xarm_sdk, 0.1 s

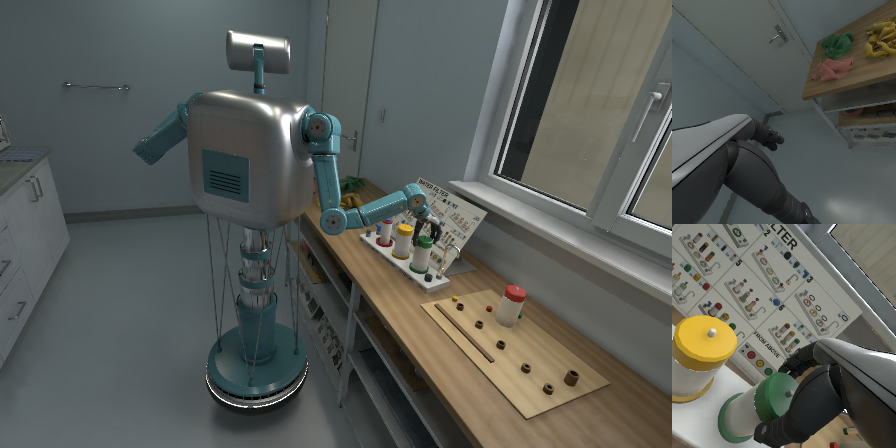R 181 -619 151, -1 -1 -100, 75 -66 0, 67, tips 15 6 125, 24 87 126, 6 88 126. L 329 482 281, 0 0 -100, -100 0 0, 96, tips 15 12 123, 21 -106 124, 4 -106 125. Base. Camera -1023 -697 741, 85 31 -43, 38 -92 8
right.set_servo_cartesian([181.0, -618.5, 150.8, -179.9, 0.8, 48.9])
right.set_gripper_position(591)
right.move_thumb(15.1, 5.9, 124.6)
right.move_index(23.8, 87.5, 125.7)
right.move_middle(6.4, 87.9, 125.9)
left.set_servo_cartesian([328.8, 482.2, 281.2, -180.0, -0.1, -90.0])
left.set_gripper_position(850)
left.move_thumb(15.1, 12.0, 123.1)
left.move_index(21.2, -105.6, 124.2)
left.move_middle(4.1, -106.2, 125.3)
base.move(0.0, 0.0, 0.0)

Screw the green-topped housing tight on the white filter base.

right.set_servo_cartesian([179.5, -620.0, 150.7, -179.8, 0.3, 75.9])
right.set_gripper_position(596)
right.move_thumb(14.9, 5.8, 124.5)
right.move_index(23.9, 88.0, 125.6)
right.move_middle(6.4, 87.8, 125.9)
left.set_servo_cartesian([329.0, 482.3, 281.5, -180.0, 0.0, -90.0])
